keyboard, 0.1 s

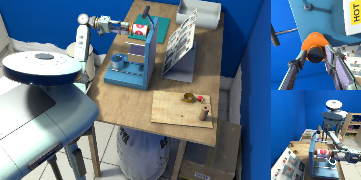R -34 912 1359, 97 0 -25, 6 97 23, 43. Base. Camera 1196, 2 72 69, 100 -2 0

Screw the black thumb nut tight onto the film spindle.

> k1 z8
